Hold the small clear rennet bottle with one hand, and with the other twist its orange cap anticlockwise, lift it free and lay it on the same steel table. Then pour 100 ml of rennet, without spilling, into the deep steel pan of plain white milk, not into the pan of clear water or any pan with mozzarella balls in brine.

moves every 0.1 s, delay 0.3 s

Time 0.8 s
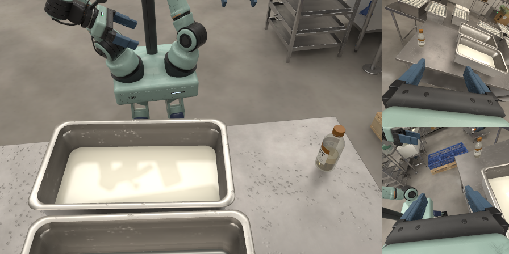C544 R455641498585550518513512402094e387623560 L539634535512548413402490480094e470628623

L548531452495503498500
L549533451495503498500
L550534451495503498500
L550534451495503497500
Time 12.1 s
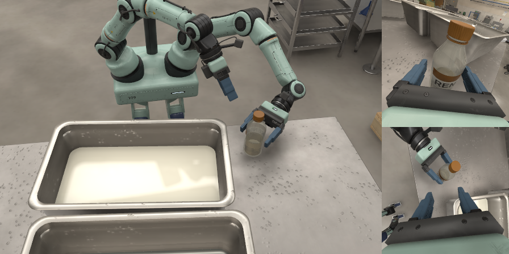C544 R530678468544583466512457410060e449637539 L549710453435525428426497567086e550656547

L500500500500500499462
hold
L500500500500500500500
hold
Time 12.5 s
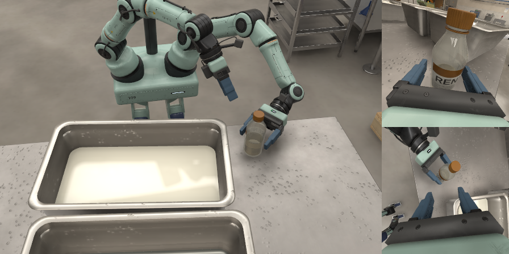C544 R530678468544583466512457410060e449637539 L549712453435524428425500567068e550657547

hold
hold
L499497500499500499500
L499493500498500497500
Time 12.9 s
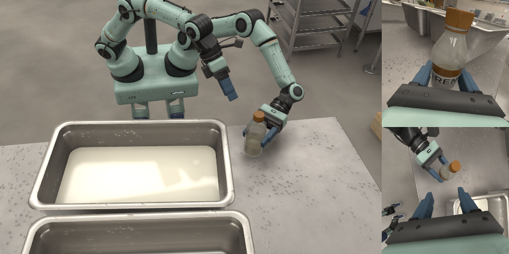C544 R530678468544583466512457410060e449637539 L549712453435524428425500567061e550656547

L497488501495500494500
L496484501492500490500
L494485502490500487500
L493487502488500484500
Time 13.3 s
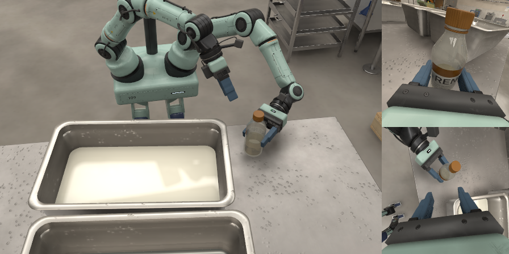C544 R530678468544583466512457410060e449637539 L549711453436524427425502567061e550656547

L493491502487500483500e491483508
L492494503487500483500
L492497503487500483500
L492497503487500483500
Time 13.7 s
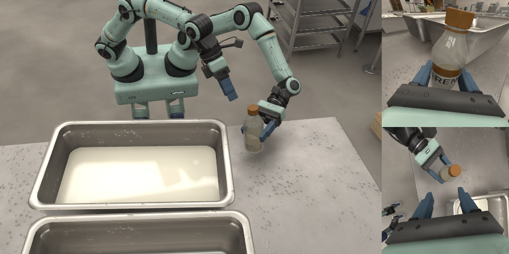C544 R530678468544583466512457410060e449637539 L547707454439525425427519565061e549651550

L493497503488500484500
L493497502489500485500
L494497502492500488500
L496498501494500492500
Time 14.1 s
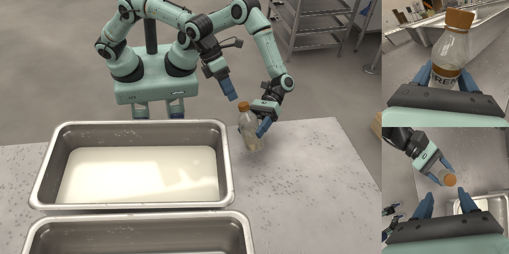C544 R530678468544583466512457410060e449637539 L545705454444525421432541561061e546647552

hold
L499500500498500498500
hold
hold
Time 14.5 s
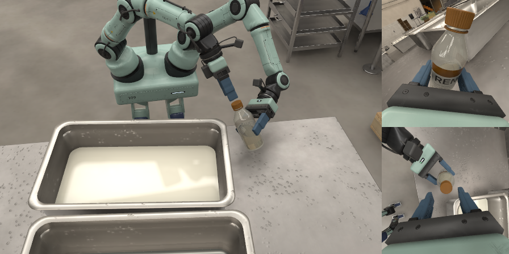C544 R530678468544583466512457410060e449637539 L543705455447525419438555557061e545644554

hold
hold
R502503499
R504507497
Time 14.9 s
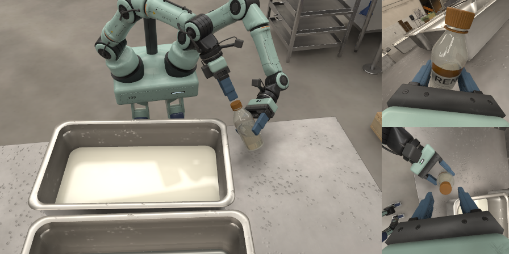C544 R530678468544583466512457410060e449637539 L543705455447525419439556556061e545644554

R508514494
R511518492
R511518492
R509515494
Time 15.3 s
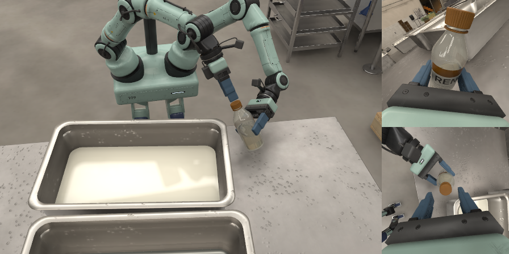C544 R531679467544583466512457410060e450638538 L543705455448525418439556556061e545644554

R505509496
hold
hold
hold
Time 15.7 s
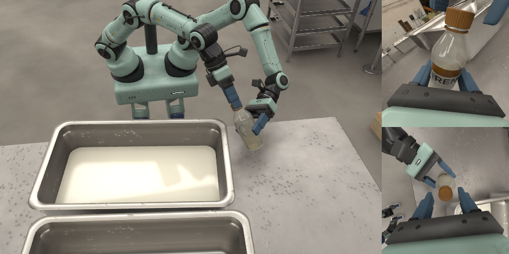C544 R534684465544583466512457410060e453641536 L543705455448525418439556556061e545644554

R500500500500500500460
hold
hold
hold
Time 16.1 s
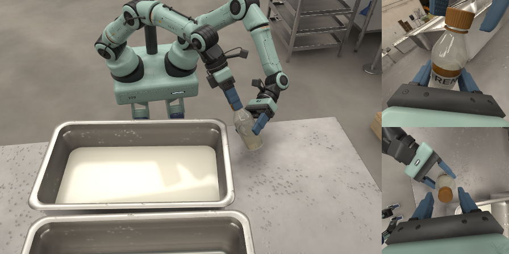C544 R534685465544583466512457410060e453641536 L543705455448525418439556556061e545644554

hold
hold
R500500500495490504500
R500500500489479508500
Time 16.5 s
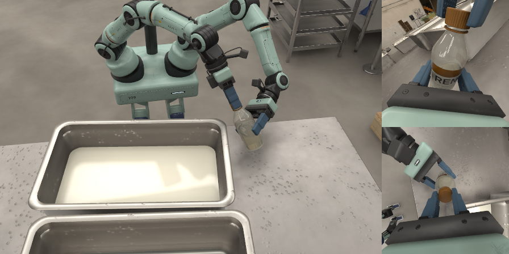C544 R534685465544583466512457410033e453641536 L543705455447524418439556556061e545644554

R500500501481464514500
R500500501474451520500
R500500501469442524500
R500500500467437526500
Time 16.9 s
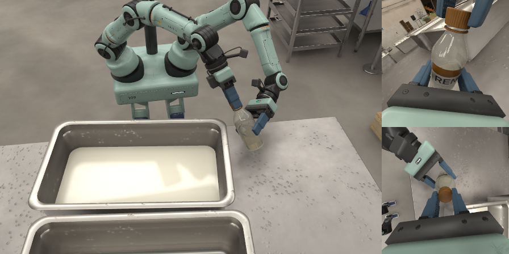C544 R534685465545583466522453414033e453642536 L543705455449524418438556555061e545644554

R500500500466436526500
R500500500466435526500
R500501500465435526500
R500501500465435527500
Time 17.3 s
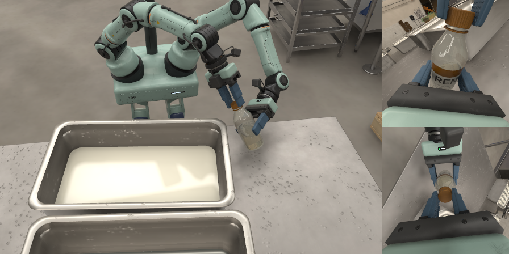C544 R534684465544583466579446470033e451642533 L543705455447524419439556556061e545644554

R500501500465435527500
R500501500465435527500
R500501500465435527500
R500501500465435527500
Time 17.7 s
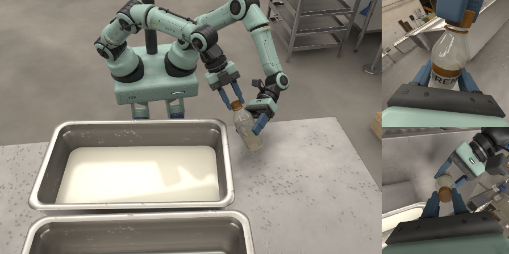C544 R534684465545583466585473546033e449643531 L543705455447524419439556556061e545644554

R500501500465435527500
R500501500465435527500
R500501500465435527500
R500501500465435527500
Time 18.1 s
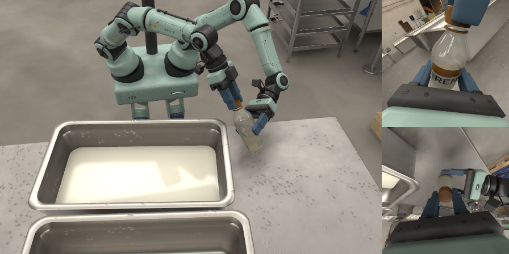C544 R534684465545583466544512589033e448643529 L543705455447524418439556556061e545644554

R500502500465435526500
R500502499464435526500
R500502499464435526500
R500501499464435527500
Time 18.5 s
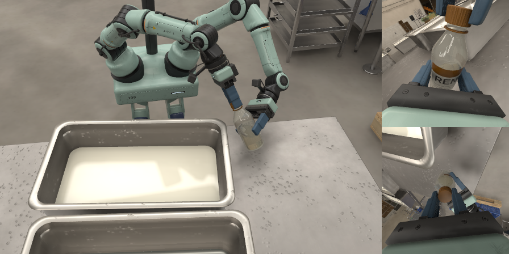C544 R534684465545583467471548583033e446645527 L543705455447524418439556556061e545644554

R500501499464435527500
R501501499465436526500
R501502499469442523500 L499499501
R500501499473450520500
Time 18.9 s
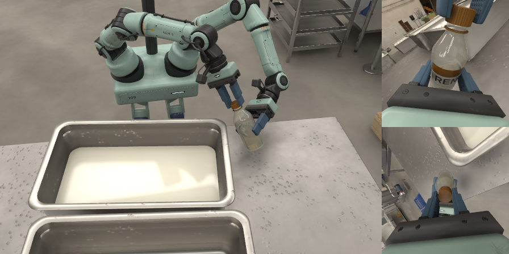C544 R534684465544583467415551512033e445646524 L543705455448524418439556556061e545644554

R500500500478461516500
R499499501483470512500
R497495502489481508500
R496492503
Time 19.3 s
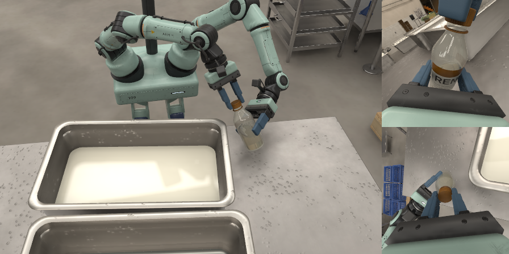C544 R534684465544583467417524450033e444648523 L543705455448525418439555556061e545644554

R494489504498496501500
R495489504
R496492503
hold
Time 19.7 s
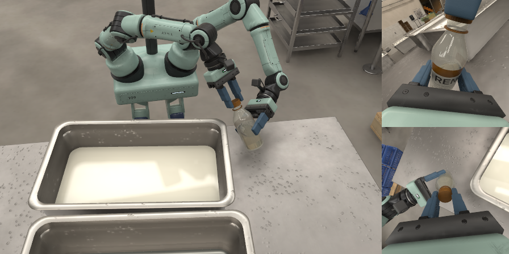C544 R533683466544583466425513435033e443647523 L543705455447524419439556556061e545644554

R499499501
hold
hold
hold
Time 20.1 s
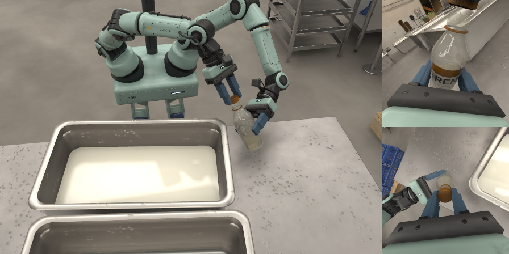C544 R532680467545583466425514435033e442646523 L543705455447525419439556556061e545644554

R498498501
R496497503500500501500 L501500499
R492501507501499503500 L503500496501499501500
R489509512502497506500 L506501491502499504500
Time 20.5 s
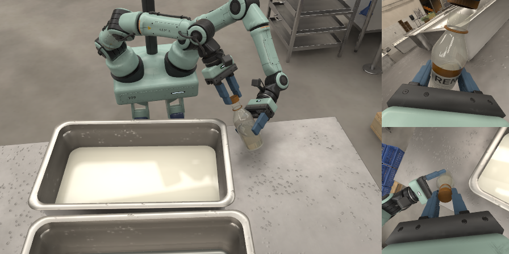C544 R532680467545583466425514435033e442646523 L543705455448525418439556556061e545644554

R488526515503495509500 L511500483504497507500
R489543516504493513500 L515498476506496511500
R493559513505492515500 L518494470508495514500
R497568509506492516500 L517489466510494516500
